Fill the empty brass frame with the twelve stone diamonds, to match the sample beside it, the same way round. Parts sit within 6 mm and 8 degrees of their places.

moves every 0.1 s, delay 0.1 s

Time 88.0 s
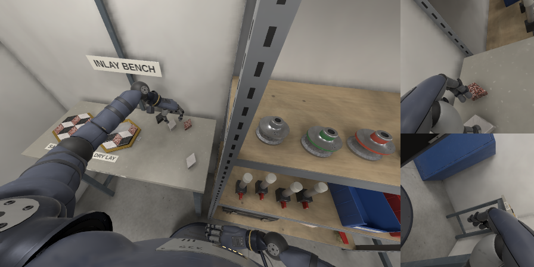C552 R520683260474588540404480481096t515488623i521606624m504606625r487607622l472604602e611608206 L467636380501600500406501467049t515485625i524422626m506421626r490460566l479461560e406593306

L529505509500508500500
L519507505500506500500
L511507503501505500500
L504505501
L501502500
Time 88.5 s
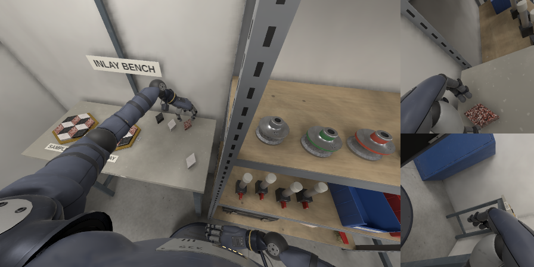C552 R520683260474588540404480481096t515488623i521606624m504606625r487607622l472604602e611608206 L481639385501600500402502480049t515485625i524422626m506421626r490460566l479461560e420593313

hold
hold
L500511500
L499522500500499500500
L499521500
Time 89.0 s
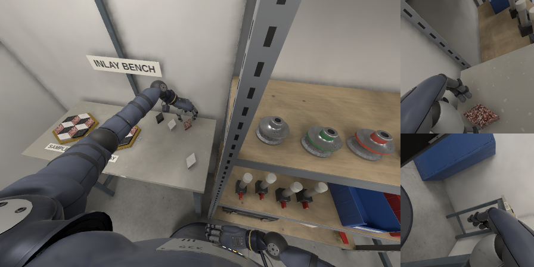C552 R520683260474588540404480481096t515488623i521606624m504606625r487607622l472604602e611608207 L481642385502600501402502480049t515485625i524422626m506421626r490460566l479461560e421593313

L499513501t500496500i500505500m500505500
L500507500t500495500m500506500
Lt500495500i500505500
Lt500495500i500505500m500505500
L500500500t500499500i500501500m500502500
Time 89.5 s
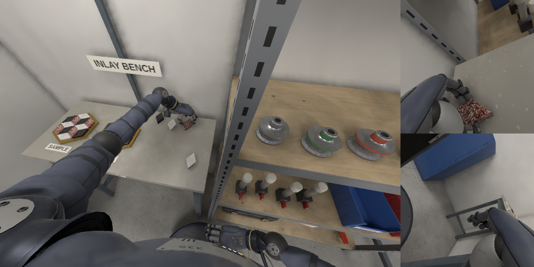C552 R520683260474588540404480481096t515488623i521606624m504606625r487607622l472604602e611608207 L481648385502600501402502480041t515482625i524426626m506426626r490460566l479461560e423596312

Lt500493498i500504499m500504498r500500499l500500499
Lt501487497i499506498m500506497r500500497l500500497
Lt501483496i499508498m500507497l501500497
L500500500t501484497r500500497
L500499500t501484497m499508498r500500497l501499497
L500493500
L499486500r500500497
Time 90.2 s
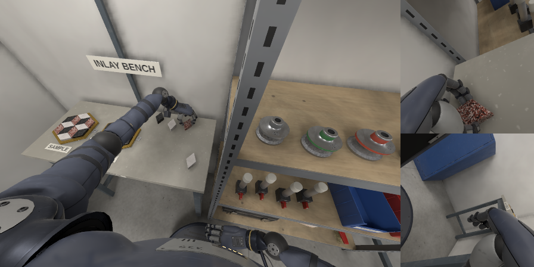C552 R520683260474588540404480481096t515488623i521606624m504606625r487607622l472604602e611608206 L481649385502600501402502480037t515480624i523428625m506427625r490460562l479461556e423596312

L493478499500496500500r500499497l500500498
L484475498500493500500
L468481497500492500500m500507498r500499497l500500498
L455490497499491500500
L448496496499491500500e464495483
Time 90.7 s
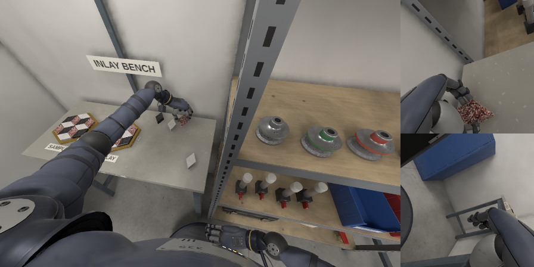C552 R520683260474588540404480481096t515488623i521606624m504606625r487607622l472604602e611608206 L473638384501600501404501471037t515480624i523428625m506428625r490459558l479460553e413594310

L447499496500491500500r500499499l500499499e465494481
L448500496500492500500
L448499496500492499500
L448499496500492500500r499499499l500499499
L447500496500491500500
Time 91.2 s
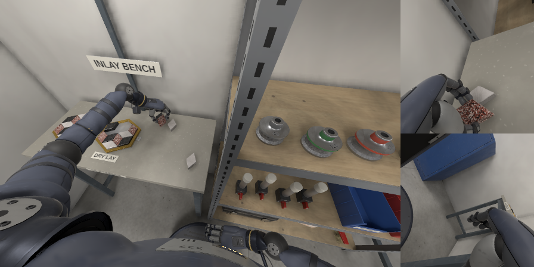C552 R520683260474588540404480481096t515488623i521606624m504606625r487607622l472604602e611608207 L444638382502600501410502455037t515480624i523428625m506428625r490458557l478459551e396591299

L447500496500491500500
L447500495499492500500
L448499495499492500500
L449500496500491501500
L451500497500491501500
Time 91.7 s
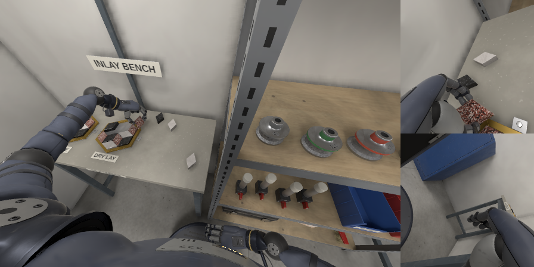C552 R520683260474588540404480481096t515488623i521606624m504606625r487607622l472604602e611608206 L415638380502600501419502441037t515480624i523428625m506428625r490458556l478458551e384587290

L453500496500492500500
L460501496500492500500e490492492
L469503497500491501500e492493494
L479504499500493501500e496497495
L487505499500495500500
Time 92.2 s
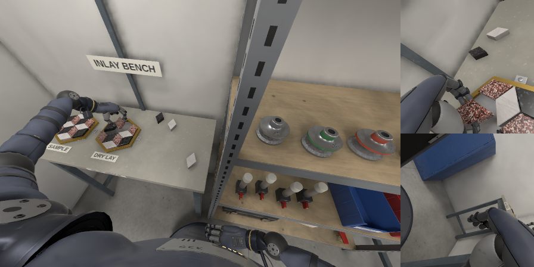C552 R520683260474588540404480481096t515488623i521606624m504606625r487607622l472604602e612608206 L391638378501600501430502429037t515480624i523428625m506428625r490458556l478458551e379583285

L494504499500497500500
hold
hold
hold
L501505500
L501510500
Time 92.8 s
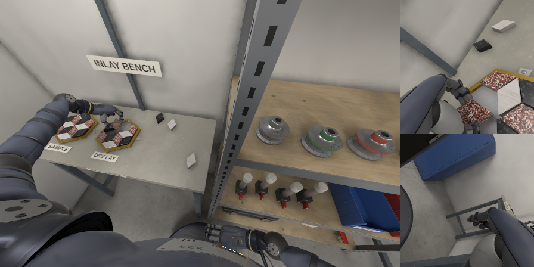C552 R520682260474588540404480481096t515488623i521606624m504606625r487607622l472604602e612607206 L387640378501600501434502425037t515480624i523428625m506428625r490458556l478458551e378583284

L499512500
L497511500501501500500t500488498i500506499m500505499r500499500
L498508500t500496500i500502500m500502500r500499500
L499506499500500500500t500501500i500499500m500499500r500501500
Lt500502500i500498500m500498500r500501500
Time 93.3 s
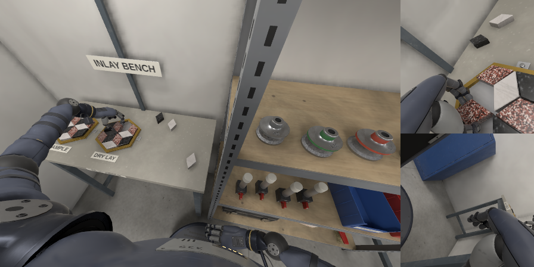C552 R520682260474588540404480481096t515488623i521606624m504606625r487607622l472604602e612607206 L387646378501600502433502426038t515481624i524427625m506427625r490457556l478458551e380586285

L500501500t500503500i500496500m500497500
Lt500503500i500496500m500496500
hold
Lr500502502l500500503
Li500499500m500499500r500501506l500501503
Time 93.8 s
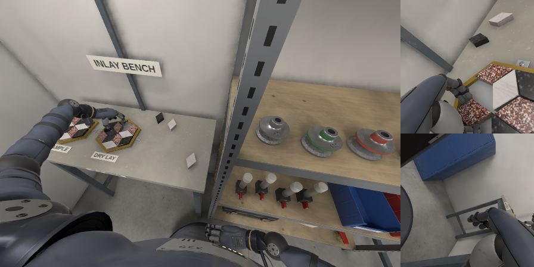C552 R520682260474588540404480481096t515488623i521606624m504606625r487607622l472604602e612607206 L386647378501600502433502426047t515484624i524423625m506423625r490458556l478459551e380586285

L501499500m500499500r500501505l501502506
L501492500500502500500i500499500l501501503
L502485500500504500500r500499504
L510479501500505500500l500500502
L521478502500505500500
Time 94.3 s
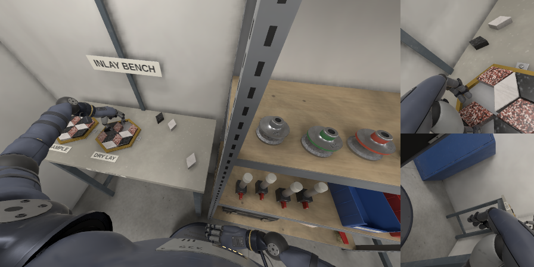C552 R520682260474588540404480481096t515488623i521606624m504606625r487607622l472604602e612607206 L387643378501600502431502428048t515485624i524422625m506421625r490460562l479460556e380585285

L532484502500505500500r500500502
L540492503500505500500l500500502
L544498504500505500500
L544500504500505500500r500501501
L544500504500505500500l501501501e510505510
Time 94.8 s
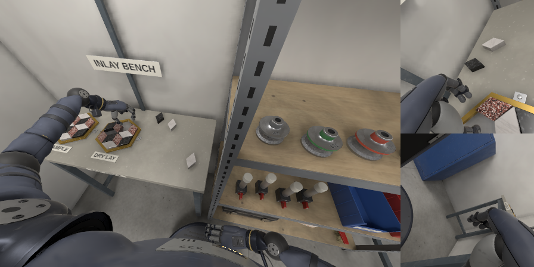C552 R520682260474588540404480481096t515488623i521606624m504606625r487607622l472604602e611608207 L405636380501600502424502435049t515485624i524421625m506421625r490459565l478460559e381585287

L543499504500505499500e511504512
L543499504500505499500
L544500503500505500500
L544500503500505500500
L543500504500505500500
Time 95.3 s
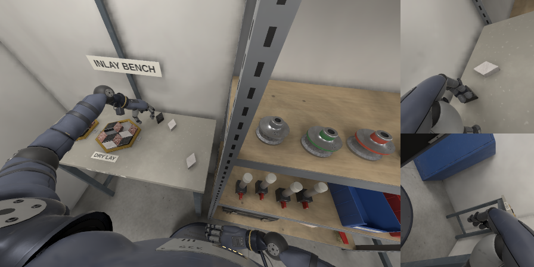C552 R520683260474588540404480481096t515488623i521606624m504606625r487607622l472604602e611608207 L430637382501600501418502442049t515485624i524421625m506421625r490460566l479461560e388589293

L543500504500505500500
L543501503500505500500
L537502503500505500500
L530504502500505500500
L521506502500504500500
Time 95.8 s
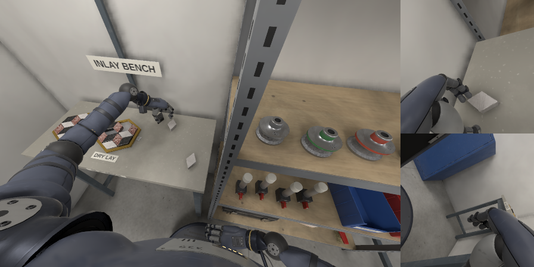C552 R520683260474588540404480481096t515488623i521606624m504606625r487607622l472604602e611608206 L453637383501600501413501451049t515485624i524421625m506421625r490460566l479461560e399592301

L513507501500503500500
L506504500
L501501500
hold
hold
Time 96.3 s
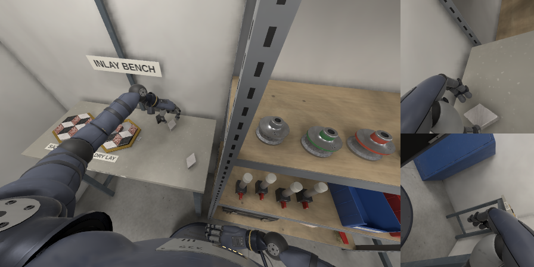C552 R520683260474588540404480481096t515488623i521606624m504606625r487607622l472604602e611608207 L459640384501600501411501455049t515485624i524421625m506421625r490460566l479461560e404594304

L499512500
L499523501500500499500
L500521500
L500513500t500496500i500504500m500504500
L500506500t500495500i500505500m500505500
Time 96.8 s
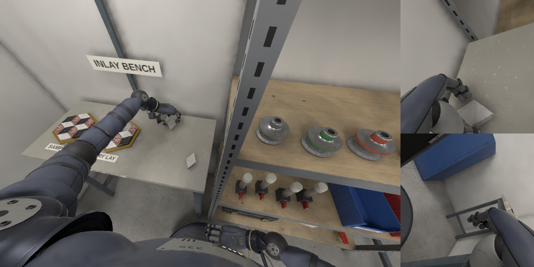C552 R520683260474588540404480481096t515488623i521606624m504606625r487607622l472604602e611608206 L459647384502600501411502455049t515485624i524421625m506421625r490460566l479461560e405596303

L500502500t500495500m500505500
Lt500496500i500505500m500505500
Lt500498500i500501500m500501500
Lt501492499i500503500m500504499r500500498l500499498
Lt501486497i499505499m500506498r500500497l501500497
Lt501484497i499507499m500507498
Lt501484497i499509499m500509498r500500497l501500497
L500499500r500500497
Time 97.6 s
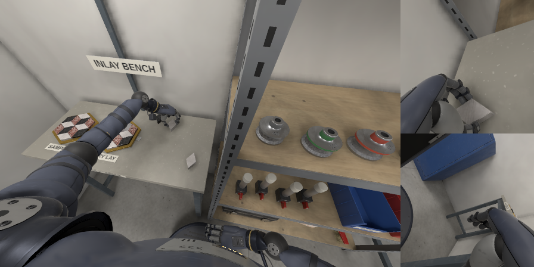C552 R520683260474588540404480481096t515488623i521606624m504606625r487607622l472604602e611608207 L459648384502600501411502455038t515479624i523427625m506427625r490460564l479461557e406597303

L500493500l500500498
L499486500500499500500i499508498r500500497l500500498
L493478499500493500500
L485475497500486500500r500499497l500499498
L474481494500483500500e472490485
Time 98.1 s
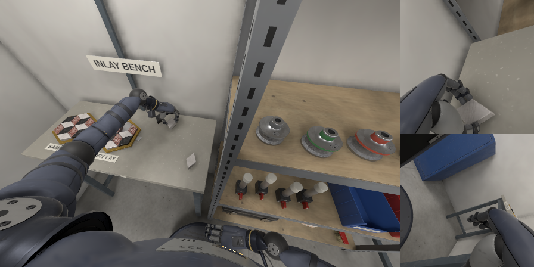C552 R520683260474588540404480481096t515488623i521606624m504606625r487607622l472604602e611608206 L458643384502600501413502451037t515480624i523427625m506427626r490460560l479461554e403595302

L466490493500482500500
L463496493500483500500r500499498l500499498
L463499493499483500500
L462500493499483500500
L462500493500483500500r499499499l500499499
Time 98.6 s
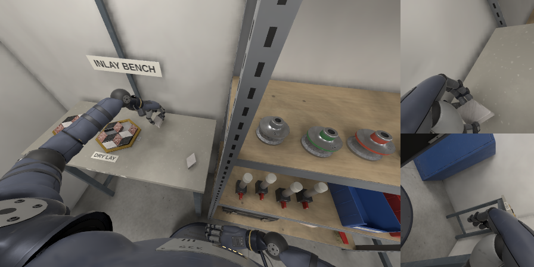C552 R520683260474588540404480481096t515488623i521606624m504606625r487607622l472604602e612608206 L440638381501600501434502425037t515480624i523427625m506427626r490459557l478459551e388591292

L462500493500483500500
L463499493500483500500
L463499493500483500500
L462500493500483501500
L462500493500483501500
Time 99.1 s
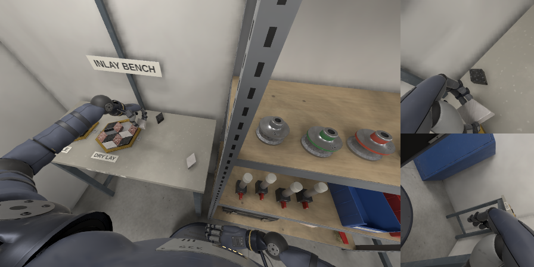C552 R520683260474588540404480481096t515488623i521606624m504606625r487607622l472604602e612608206 L419638377501600502462502407037t515480624i523427625m506427626r490458556l478458551e377585281

L463500492500483500500
L463499493500483500500
L462499493500482500500
L462500493500482500500
L463501493499483501500
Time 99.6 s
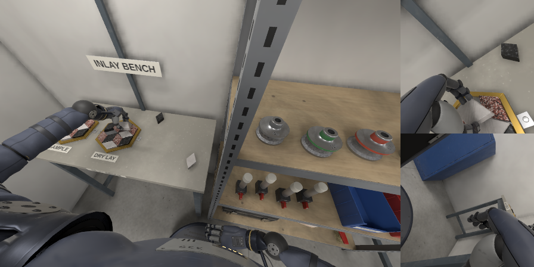C552 R520683260474588540404480481096t515488623i521606624m504606625r487607622l472604602e612608206 L398637373501600502496502400037t515480624i523427625m506427626r490458556l478458551e370577273

L466502493499483501500
L471503494500483500500
L479505496500486500500
L487505498500489501500
L494503499500494501500
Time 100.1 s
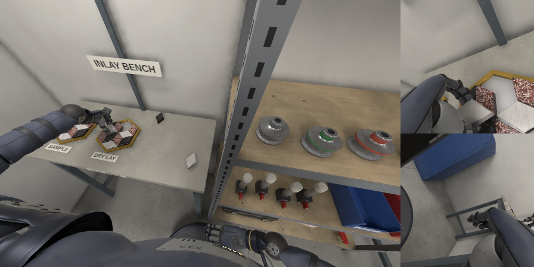C552 R520683260474588540404480481096t515488623i521606624m504606625r487607622l472604602e612608207 L380639370500600502527502404037t515480624i523427625m506427626r490458556l478458551e368572269

hold
hold
hold
L501503500500501500500
L501506501
L501507501500501500500
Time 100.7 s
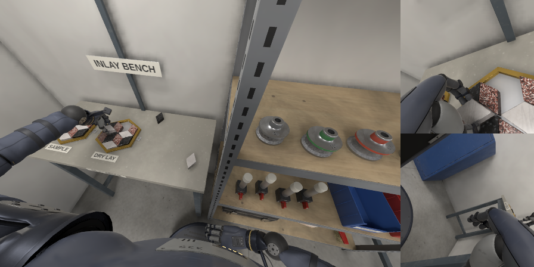C552 R520683260474588540404480481096t515488623i521606624m504606625r487607622l472604602e611608207 L379641370499600502531502405037t515480624i523427625m506427626r490458556l478458551e368574269

L501506500
L500504499
L500503500
L500502500
hold
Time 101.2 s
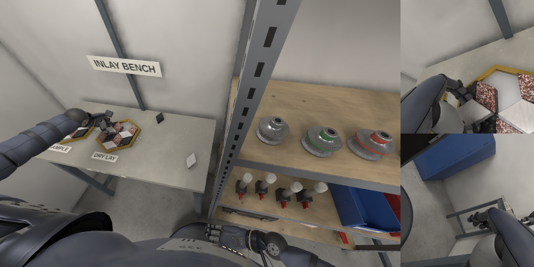C552 R520683260474588540404480481096t515488623i521606624m504606625r487607622l472604602e611608206 L379644370499600502530502405037t515480624i523427625m506428626r490458556l478458551e369576270

hold
hold
Lt500492499i500504500m500504499r500499500
Lt501500500i500501500m500501500r500500499
L500499500t500501500i500498500m500498500r500501500
L500497500500501500500t500502500i500497500m500497500r500501500
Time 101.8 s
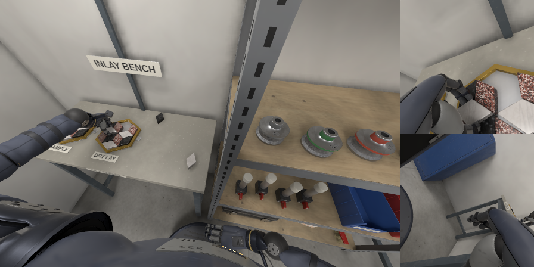C552 R520683260474588540404480481096t515488623i521606624m504606625r487607622l472604602e611608206 L379644370499600502530502405039t515481625i524427626m507427626r490458556l478458550e369576270

L501491500500507500500t500503500i500496500m500496500
L504485498500514500500t500504500i500496500m500495500r500501502l500501501
L514484494500517500500r500499504l500501503
L526485490500517500500r500501505l501502506
L537491486500517500500l500501504
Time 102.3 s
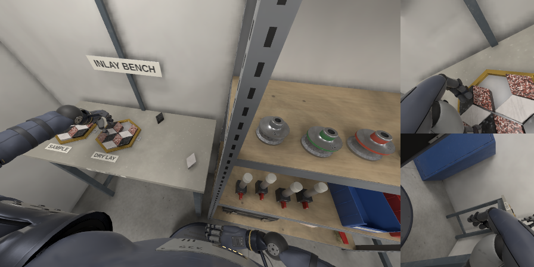C552 R520683260474588540404480481096t515488623i521606624m504606625r487607622l472604602e612608207 L384638369499600502510502401049t515485625i524422626m507421626r490459558l478459552e367569269

L544496483500517500500r500501506
L547499482500517500500l500500502
L547500482500517499500
L547501481499517499500r500500502
L547500482499517499500l501500502
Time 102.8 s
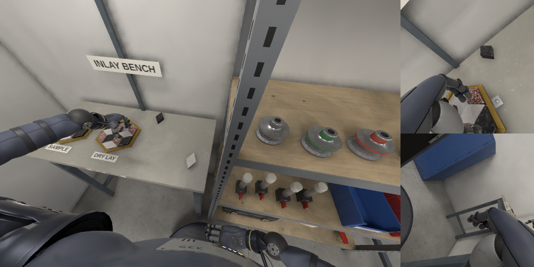C552 R520683260474588540404480481096t515488623i521606624m504606625r487607622l472604602e611608207 L408636359500600502477502403049t515486625i524422626m507421626r490460565l478460557e365563268

L547499482500517500500
L547500482500517500500
L547500482500517499500
L547500482500517499500l500501501
L547500482500517500500
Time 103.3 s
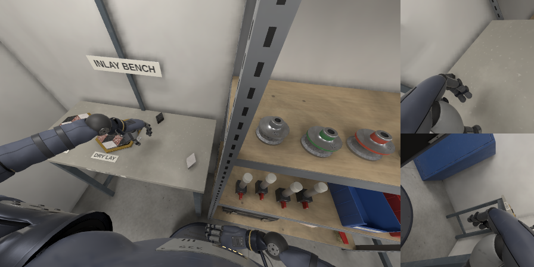C552 R520683260474588540404480481096t515488623i521606624m504606625r487607622l472604602e611608207 L434636349501600502447502415049t515486625i524422626m507421626r490460566l479460559e367572269

L547499483500517500500
L547500482500517500500
L547500482499517500500
L547500482499517500500
L547500482500517499500
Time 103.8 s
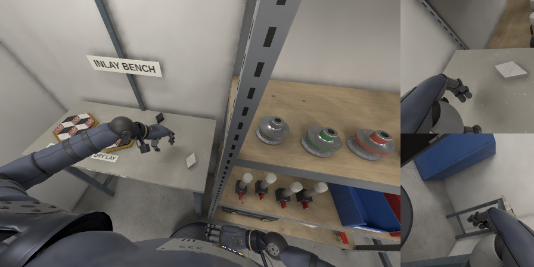C552 R520683260474588540404480481096t515488623i521606624m504606625r487607622l472604602e611608207 L461636339501600501422501437049t515486625i524422626m507421626r490460566l478461560e376586275

L545500483500517499500
L543501484500517500500
L537503486500517500500
L529505489500516500500
L519507492500514499500
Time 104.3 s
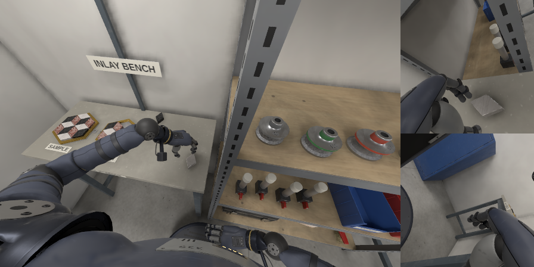C552 R520683260474588540404480481096t515488623i521606624m504606625r487607622l472604602e611608206 L484637330501600501406502466049t515486625i524422626m507421626r490460566l478461560e389599285

L510508495500511499500
L504505498
L501501500500501500500
hold
hold
L500512500499500500500
